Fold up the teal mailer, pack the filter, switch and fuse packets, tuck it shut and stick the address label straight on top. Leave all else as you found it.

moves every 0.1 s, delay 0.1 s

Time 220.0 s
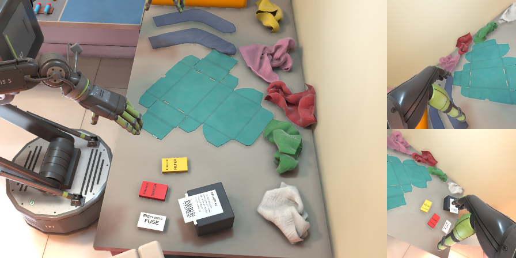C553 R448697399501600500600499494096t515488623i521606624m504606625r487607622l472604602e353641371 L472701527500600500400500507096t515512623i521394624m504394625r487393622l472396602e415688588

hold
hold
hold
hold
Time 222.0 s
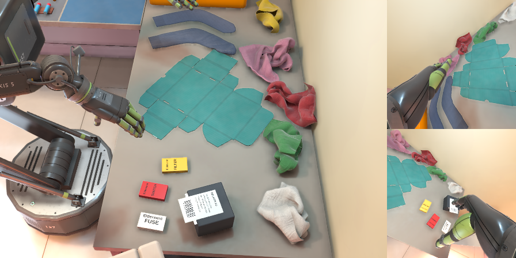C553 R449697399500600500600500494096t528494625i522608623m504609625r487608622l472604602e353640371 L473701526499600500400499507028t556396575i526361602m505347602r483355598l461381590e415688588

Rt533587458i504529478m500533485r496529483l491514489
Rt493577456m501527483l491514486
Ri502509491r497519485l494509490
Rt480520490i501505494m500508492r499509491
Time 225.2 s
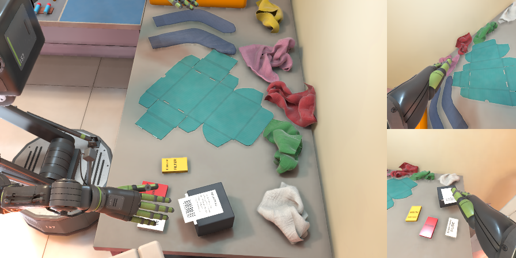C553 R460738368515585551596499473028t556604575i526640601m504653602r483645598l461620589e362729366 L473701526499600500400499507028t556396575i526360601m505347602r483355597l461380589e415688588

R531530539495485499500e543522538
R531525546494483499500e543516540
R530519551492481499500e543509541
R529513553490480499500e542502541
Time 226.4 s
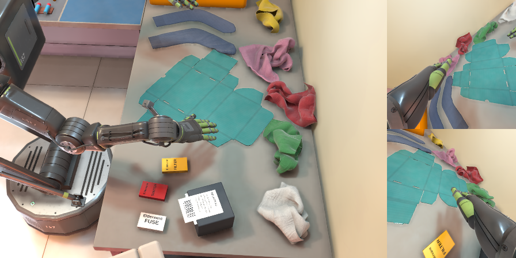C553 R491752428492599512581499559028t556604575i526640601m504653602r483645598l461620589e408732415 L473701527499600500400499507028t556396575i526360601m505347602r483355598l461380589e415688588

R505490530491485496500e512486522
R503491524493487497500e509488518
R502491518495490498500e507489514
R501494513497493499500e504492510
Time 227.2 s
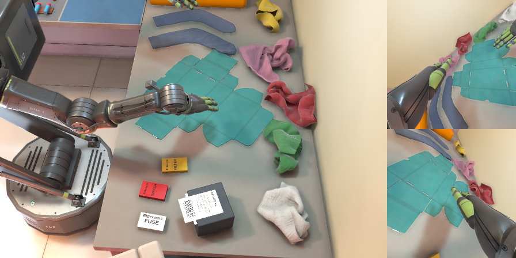C553 R494748442497600496562506578028t556604575i526640601m504653602r482645598l461620589e414724428 L473701527499600500400499507028t556396575i526360601m505347602r483355598l461380589e415688588

hold
hold
R498498499
hold
R498498499
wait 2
R499508500 L507517503500506500500
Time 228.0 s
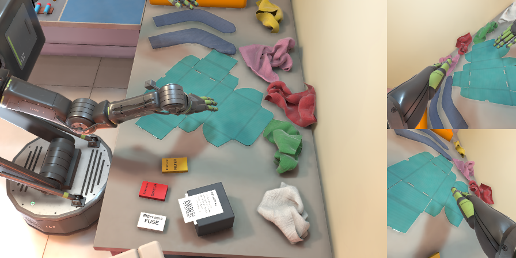C553 R494747442496600496562506578028t556604575i526640601m504653602r483645598l461620589e414725428 L473701527499600500400499507028t556396575i526360601m505347602r483355598l461380589e415688588

R499516500e496506493 L515535507501512501500
R499521500e495508492 L520544509501515501500
R499520499 L520543508500515500500
R499519500 L520543508500515500500
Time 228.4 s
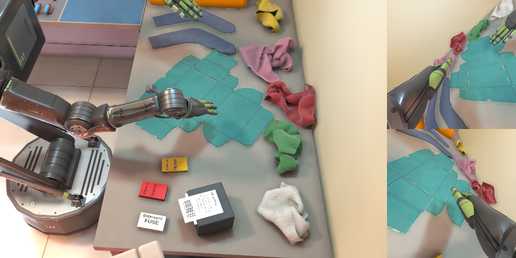C553 R494753442496600496562506578028t556604575i526640601m504653602r482645598l461620589e413727426 L479713529498600501402498521028t556396575i526360601m505347602r483355598l461380589e413695591

R498517500 L521542508501515501500
R499515500 L522542507501515501500
R499514499 L522542507500515500500
R499512499 L523542507500515500500
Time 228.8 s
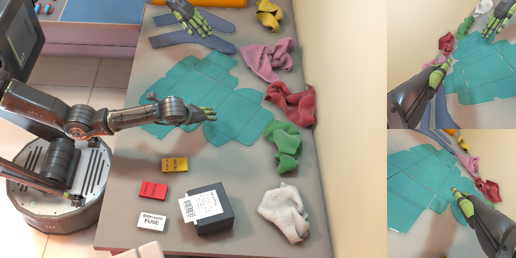C553 R494761442496600496562506578028t556604575i526640601m504653602r482645598l461620589e411730426 L488732533497600502410496542028t556396575i526360601m505347602r483355598l461380589e412703590

R498511499 L524542507501515500500
R499510499 L525542506501514500500
R499509499 L524541506501514500500
R499508500 L520538505501512500500
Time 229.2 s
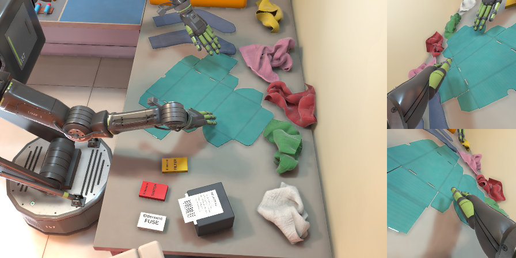C553 R494767442496600496562506578028t556604575i526640601m504653602r482645598l461620589e410732426 L500753536496600503422495563028t556396575i526360601m505347602r483355598l461380589e417711580

R499509500 L514534503500509500500
R499509500 L507529502500505499500
R498508500 L502524501
R498508500 L500522500
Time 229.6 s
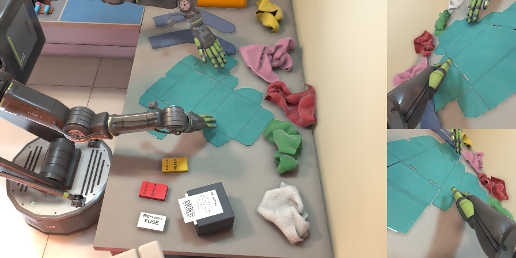C553 R494771442496600496562506578028t556604575i526640601m504653602r482645598l461620589e410732426 L506766537496600503430495571028t556396575i526360601m505347602r483355598l461380589e419714573

R499508499 L499520499
R499505499 L499512500501500500500
hold
Li500497496m499500500
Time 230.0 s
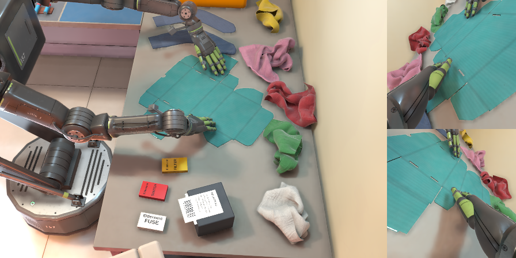C553 R494774442497600496562505578028t556604575i526640601m504654601r482645598l461620589e409733426 L506774537497600503430495571029t556396575i526360601m505346601r483355598l461380589e419717570

Li500497495
R499500500500500500500 L498501500i501496495
R499503500m500499501 L498504499i501497494m500501501
R499506500 L499506499i501497495
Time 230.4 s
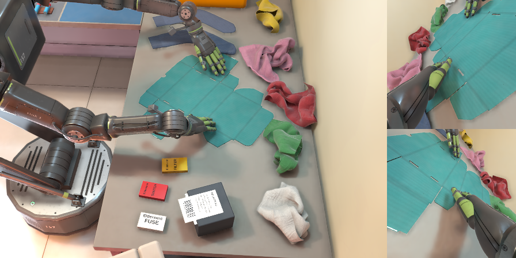C553 R494775442497600496562505578028t556604575i526640601m504654601r482645598l461620589e409733426 L506775537497600503430495571030t556396575i526358599m504345600r483355598l461380589e419717570

L499505499i500499498
Ri501503496m500498502 Lm500504505r500500499
R499504500i501503495 Li500501502m500505506
R499503500499500501500i501503495m500497503 Lm500506506r500501500
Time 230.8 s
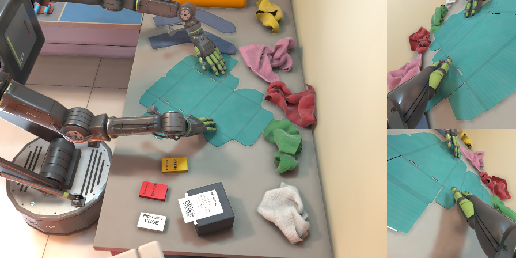C553 R494775442498600497563504578029t556604575i526641600m504655600r482645598l461620589e409733426 L506776537498600503430497571032t556396575i527356595m504343598r483355597l461380589e419718569

Ri500503495 L498503500m501506507r500500501
Ri500503495
R498503499i500503494m500497504 Lm501505506
R498505499i500501498 Lm501506507
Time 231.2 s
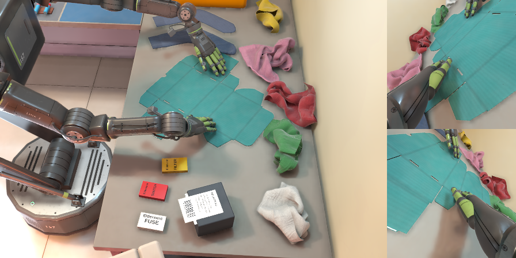C553 R494776442499600497563503578029t556604575i526642599m504654600r482645598l461620589e409734426 L506776537499600502430497571031t556396575i527356597m504344598r483355597l461380589e419718570

R497507499i500500499 L497504499m501507508r500500499
R491506498i500501498m500496506 L491504498e498499505
R485506496m500495506 L484504496m501507508r500501500
R481505494i501501497 L480504495m502508509
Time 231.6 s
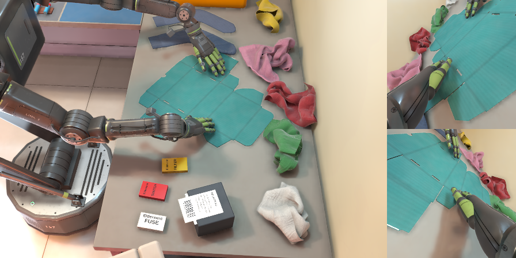C553 R492776442500600498563502578031t556604575i526643598m503656599r482645597l461620589e406737426 L504776536499600502429498571031t556396575i527356597m502344598r483355597l461380589e417719573

R479504493i502501497m502493508 L479504494m503508509
R479505493i502501497e488513488 L479504494m504509510
R480505494i502501496m503493508e488510483 L479504494r500499500
R480505494e488509482 L479504494m505510511
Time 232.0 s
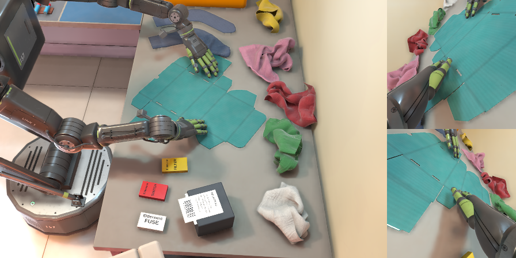C553 R486776440500600498563502578031t556604575i526643598m503656599r482645597l461620589e401743423 L498776535499600502429498571031t555396575i527356597m502344599r483356597l461380589e414720579

R481505495i501499499m502492509e489507483 L481504495
R487505496i499500500 L487505497m506511511
R493504498i499500501m503491510l499502497 Lm506511512
Ri499500501m503490511 L496505499
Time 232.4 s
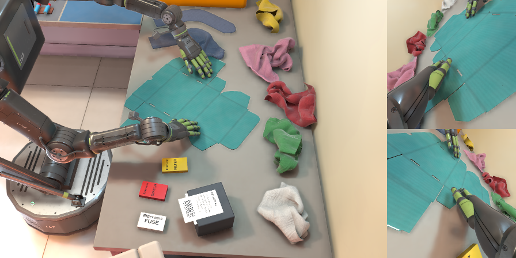C553 R480776438500600498563502578031t556604575i527643596m504656599r482645597l461620589e396746416 L492775533499600502429498571030t555396575i527357597m503345600r482355597l461380589e410721584

Ri500499502 Lm505511512
R497505499i500500501m503489512 L496502499
R497507499 L496485499
R497508499m503488512e502497496 L497468501502501503500
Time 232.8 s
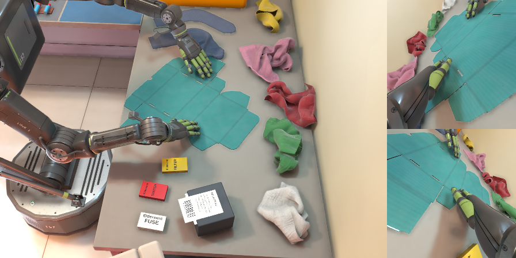C553 R480776438500600498563501578031t556604575i527643597m505656599r482645597l460620589e396746416 L492773533498600502429497571028t555396575i527357597m506350606r482355597l461380589e410720585

R497508498e502497495 L499466509501495502500m503510508
Rm502487513 L500475519501489501500m498496496
L500488525501485501500m496492493
L501494527500484500500m496491491
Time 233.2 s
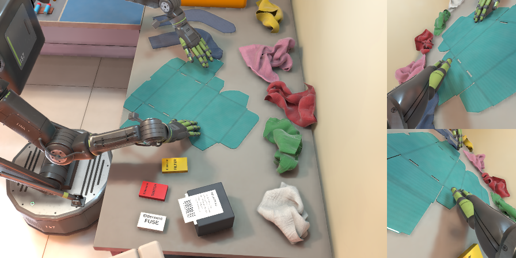C553 R480777438501600499563500578031t556604575i527644597m505656599r482645597l460620589e395746415 L492763539497600503423495563026t555396575i527357597m507354610r483355597l461380589e409716588

Rm501486514 L501498527500483500500m498495494
Rm501486515 L502498527500483500500
Rm501485515 L504498526500483500500l499498497e495493509
L505499526500483500500e496494507
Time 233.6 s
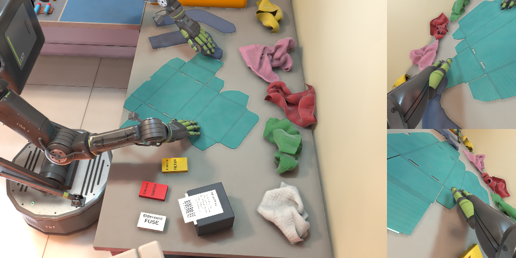C553 R480777438501600499563500578031t556604575i527644597m505655600r482645597l460620589e395746415 L493763550496600502409495542029t555396575i527357597m504347602r483355597l461380589e405715593

Rm501485515 L505504523500485500500
Rm501484515 L504510518501488500500
L502516510501493500500
R496508498m501484515 L500520502
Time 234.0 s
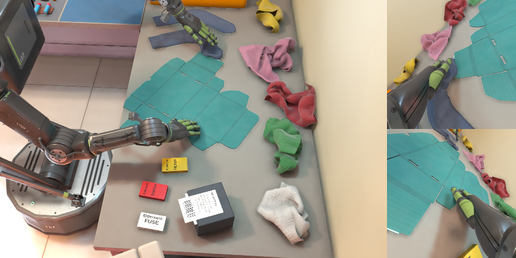C553 R481776438501600499563500578030t556604575i527643597m505654601r482645597l460620589e395746415 L495766560495600501403495522030t555396575i527357597m504347602r483355597l460380589e404714595

Rm501484515 L499522499
L499520499
L500512499
Rm501483515
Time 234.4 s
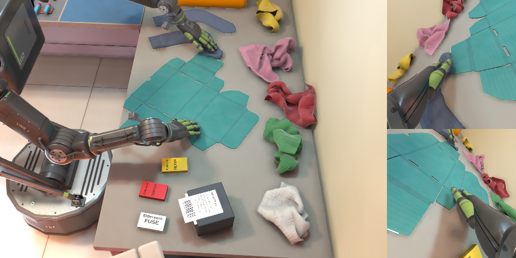C553 R481776439501600499563500578030t556604575i527643597m505654601r482645597l460620589e395746415 L495775560495600501402495521030t555396575i527357597m504346601r483355597l460380589e403718594

Rm501483516
hold
L499501500
L502503503m500502502
L507505507m500502503
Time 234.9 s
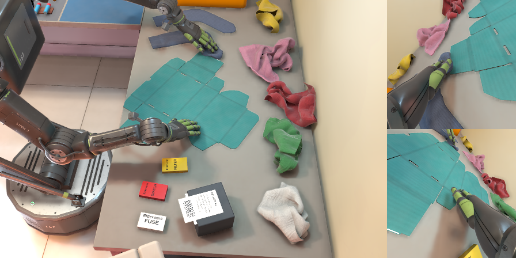C553 R481776439501600499563500578030t556604575i527643597m504654601r482645597l460620589e395746415 L495775560496600501402496521030t555396575i527357597m504345600r483355597l460380589e403718594

Rm501482516 L511504510m499503504
L512503512m498504505
L514502512m497505506
Rm502482516 L515502511m496505506
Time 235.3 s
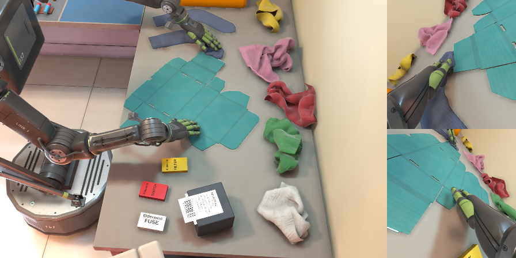C553 R480776438501600499563500578030t556604575i527643597m504654601r482645597l460620589e395746415 L499776563497600501403497522031t555396575i527357597m508344599r483355597l460380589e405718592

L516503510m495506507
L516503509m494506507
L510503506m493506507
Rm503483515
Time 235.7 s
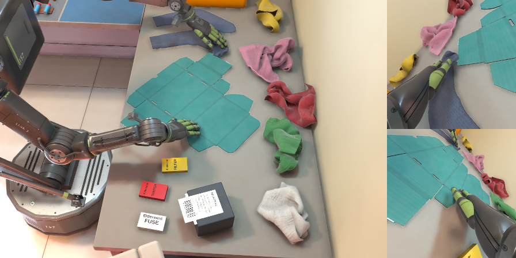C553 R480776438501600500563499578029t556604575i527643597m503653602r482645597l460620589e395746415 L506775567498600500403498523030t555396575i527357597m508345600r483355597l460380589e410718586

L499504503m492506506
hold
L498504504m491505505
Rm503484515 L495504507m491506506
L491505512m491506506
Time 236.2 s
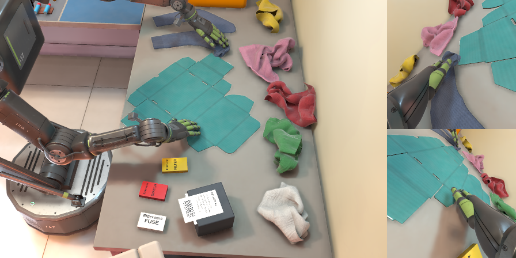C553 R481776438501600500563499578029t556604575i527643597m504653602r482645597l460620589e395746415 L507775567498600501403498523030t555396575i527357597m506346601r483355597l460380589e411717585

Rm503484515 L489505515
L490505516m492507508
L491504515m494508509
L492503515
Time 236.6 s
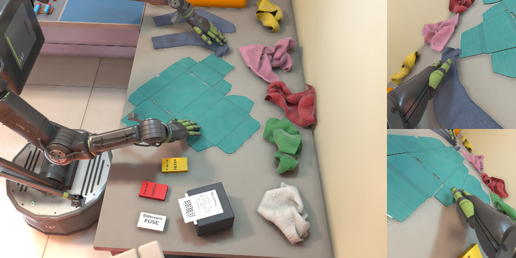C553 R481776438502600500563499578029t556604575i527643597m504653602r482645597l460620589e395746415 L505776572498600501403498523031t555396575i527357597m503344599r483355597l460380589e408718588

L492503516m496510510
L493503515m497507507
L494503510m498507508
Lm499508508
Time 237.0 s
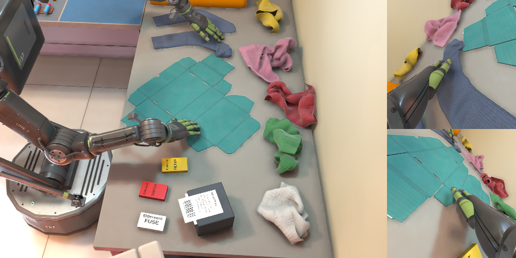C553 R481776438502600500563499577029t556604575i527643597m504653602r482645597l460620589e395746415 L502776578498600501403498523030t555396575i527356597m501346601r483355597l460380589e406718591

Li499500500m499508508
Lm499509509
Rm503484514 L497499502m500509509
L498482501
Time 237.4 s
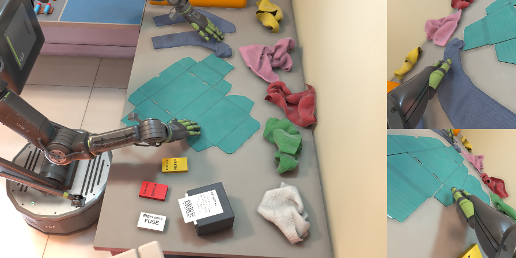C553 R481776438502600500563499577029t556604575i527643597m504653602r482645597l460620589e395746415 L502776578498600501403497522030t555396575i527356596m502346601r483355597l460380588e406718592

L501464498500499502500m500509509
Rm502485514 L513462485499498498500m501502502
L524473472499498495500m502494495e517489485
Rm503486513 L531483464499498494500m502493493
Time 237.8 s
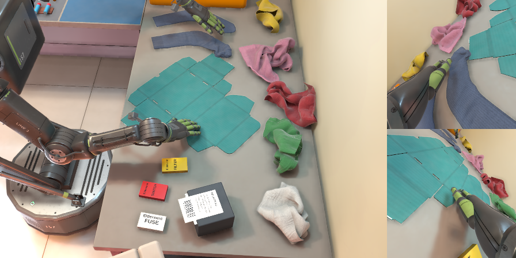C553 R481776438502600500563499577029t556604575i527643597m504653603r482645597l460620588e395746415 L506764575499600500402499520026t555396575i526356597m502354609r483355597l460380588e407714592

L533486463499498493500m501495495
L532488463499498492500m501498497
L530489467499498492500
Rm502486513 L519493479
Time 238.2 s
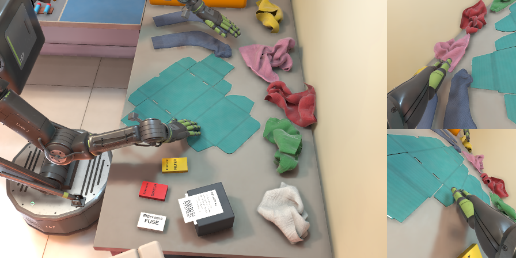C553 R481776438502600500563499577029t556604575i527643597m505653602r482645597l460620588e395746415 L520759559509600498402509517030t555396575i526356597m504347602r483355597l460379588e416711580

L506497492500499498500
hold
hold
hold
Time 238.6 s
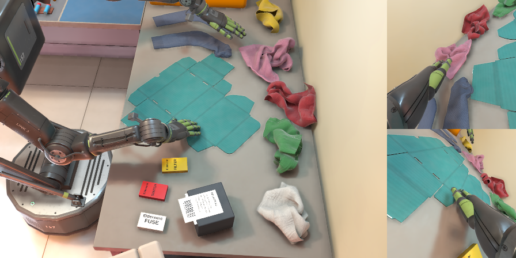C553 R481776438502600500563499578029t556604575i527643597m504653602r482645597l460620588e395746415 L523758556512599498402512516030t555396575i526356597m504347602r483355597l460379588e419711575

hold
hold
L499499498
hold
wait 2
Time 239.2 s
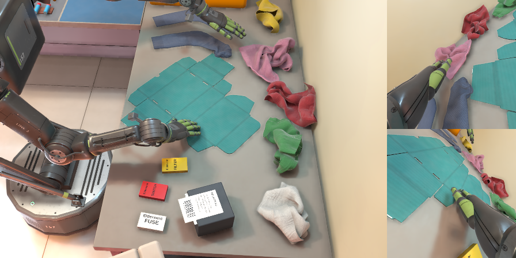C553 R481776438502600500563499578029t556604575i527643597m504653602r482645597l460620588e395746415 L523758555512599498402512516030t555396575i526356597m504347602r483355597l460379588e419711575

Lt503502500i500502502
Rm503486513 Lt519519511i498510511m500506507r500503502
Lt522547529i496522520m500521516r502510510l502500501
Lt500575544i496531523m499531520r503519515l506507507
Lt456589539i497523514m499531514r504530519l508510510
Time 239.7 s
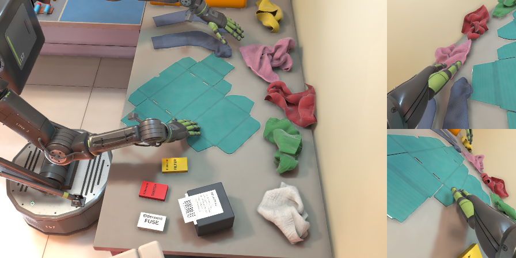C553 R481776438502600500563499577030t556604575i527643597m504653602r482645597l460620588e395746415 L523758555512599498402512516052t576440603i523378616m504367618r484365607l463381590e419711575

Lt446570521i498516508m500523508r503522513l508511510
Lt456541503i499507503m500514503r502515507
Lt479518497m500509501r501509503l503505503
Lt491507498i500502501l502503502
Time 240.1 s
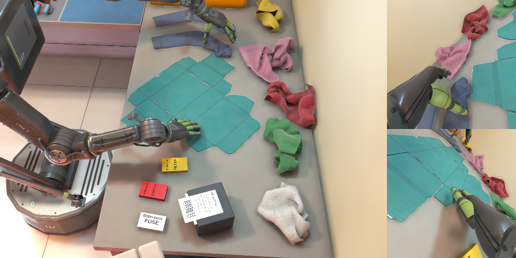C553 R481776438502600500563499577030t556604575i527643597m504653602r482645597l460620588e395746415 L523758555512599498402512516096t522507624i521393624m504390625r487389620l470394601e419711575

Lt495503499
hold
Rm502487512 Lt499490501i500505501m500506500r500506500l500505503
L499500500t500484501i500512501m500512500r500512500l500510505
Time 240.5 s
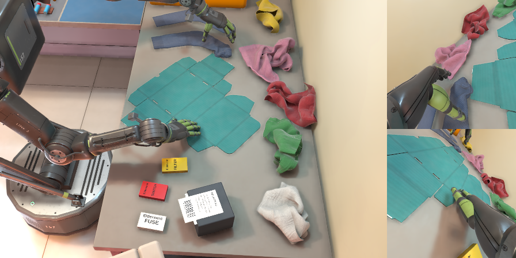C553 R481776438502600500563499577030t556604575i527643597m504653602r482645597l460620588e395746415 L523758555512599498402512516096t515510624i521396625m504395625r488395622l472399604e419711575

L499502500t500485501i500514501m500512500r500512500l500510505
L499503500t500489500i500512500m500512500r500512500l500510503
L500503499i500505500m500506500r500505500l500504501
Rm503486513 L500503499i500504500m500505500r500505500l500503501
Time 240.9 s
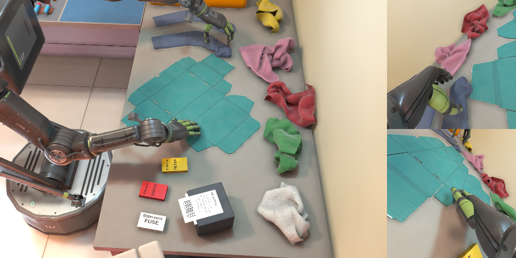C553 R481776438501600500563499577030t556604575i527643597m504654601r482645597l460620588e395746415 L523759555512599498402512516067t515493624i521411625m504410625r488410622l472411609e419711575

L499503499t500498500i500501500m500501500r500504500
L499503500t500491500i500504500m500502500r500504500
L499503500t499500500i500502500m500503500
L499503499t500492500i500505500
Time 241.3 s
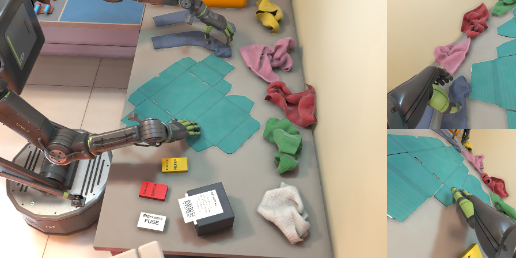C553 R481776438501600500563499577030t556604575i527643597m504653602r482645597l460620588e395746415 L523761556512599498402512516060t515488624i521414625m504412625r488414622l472412610e419712574

Rm502486514 L499503499t500504500i500501500
L500503500
L500503500i500498500
L499503499i500499500
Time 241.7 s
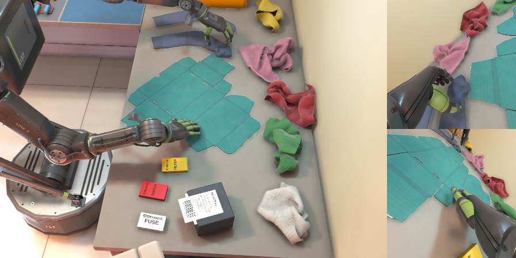C553 R481776438501600500563499577030t556604575i527643597m504654602r482645597l460621588e395746415 L523762555512599498402512516060t515490625i521416625m504414625r488414622l472412610e419713574

L499503500
hold
hold
L499499499
hold
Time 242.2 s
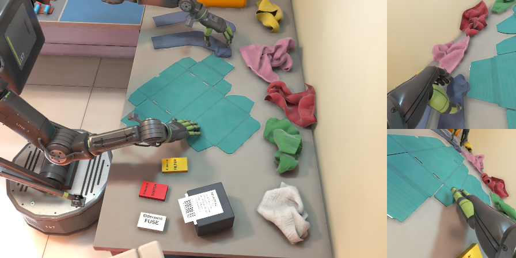C553 R481776438501600500563499577030t556604575i527643597m504654602r482645597l460621588e395746415 L523763555512599498402512516062t515491624i521415625m504414625r488414622l472412610e419713573

L500500500
L501505500500500501500
Rm503486513 L501510499
L502513499500500502500
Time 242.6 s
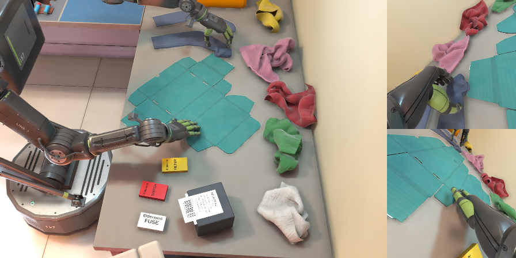C553 R480776438501600500563499577030t556604575i527643597m504654602r482645597l460621588e395746415 L523765556511599498402511516062t515491624i521415625m504414625r488414622l472412610e420713572

L501512500501500502500
L501506499
Rm502486513
hold
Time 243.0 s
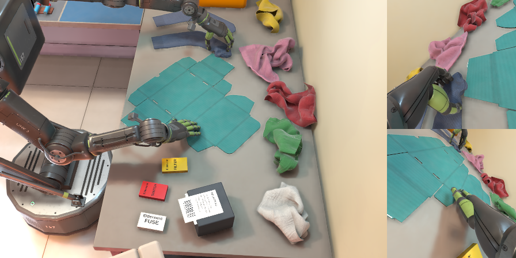C553 R481776438501600500563499577030t556604575i527643597m505654602r482645597l460621588e395746415 L524769555509600498402509516062t515492624i521415625m504414625r488414622l472412610e422713568

hold
Rl500502497 Lt500495500i500505500m500505500r500505500l500503500
L499503500500500500500
Li500505500m500505500r500505500l500503499
Rm503485514 L499502500t500495500i500505500m500505500r500505500l500503499
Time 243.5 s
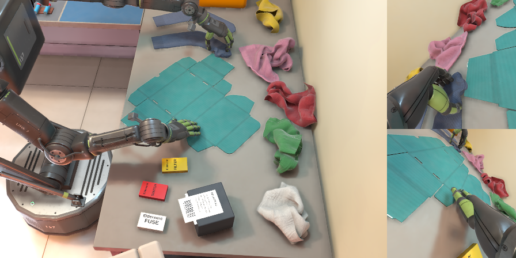C553 R480776438501600500563499577030t556604575i527643597m504654602r482645597l461620588e395746415 L524769555509600499402509516058t515492624i521419625m504419625r488418622l472416610e422713567

Li500505500m500505500r500505500l500504500
Lt501500500i500505500m500505500r500505500l500506500
Li500505500m500505500r500505500l500506500
Li500505500m500505500r500505500l500505500
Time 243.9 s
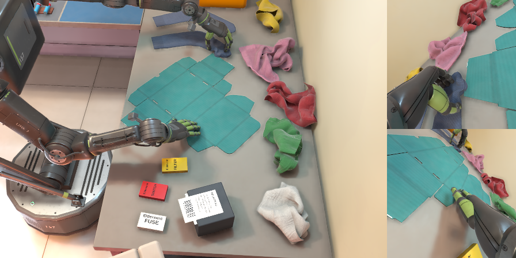C553 R481776438501600500563499577030t556604575i527643597m504653602r482645597l461620588e395746415 L524769555509600499402509516052t514491624i521424626m504424625r488423622l472420609e422713567

Li500505500m500505500r500505500l500505500
Li500505500m500505500r500505500l500505500
Li500506500m500505500r500505500l500505500
Rm502485514 Li500506500m500505500r500505500l500505500
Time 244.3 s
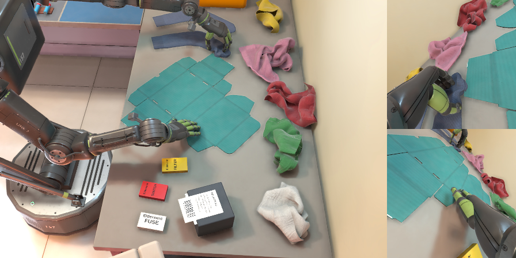C553 R481776438501600500563499577030t556604575i527643597m504653602r482645597l461620588e395746415 L524769555509600499402509517046t514491624i521431626m504430625r488430622l472427609e422713567

Li500506500m500505500r500505500l500505500
L499503500i500506500m500505500r500505500l500505500
Li500506500m500505500r500505500l500505500
Li500506500m500505500r500505500l500505500
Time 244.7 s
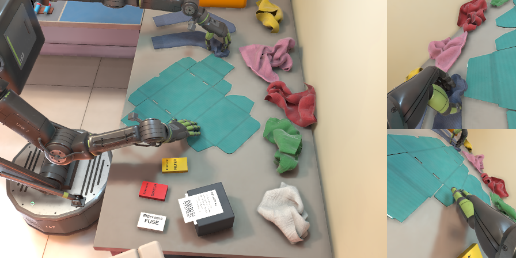C553 R481776438501600500563499577030t556604575i527643597m504653602r482645597l461620588e395746415 L524769555509600499402509516039t515492624i521438626m504437625r488436622l472434609e422713567

L498502500i500506500m500505500r500505500l500505500
Li500506500m500505500r500505500l500505500
Li500507499m500505500r500505500l501505500
L499503500i500507499m500505500r500505500l501505500
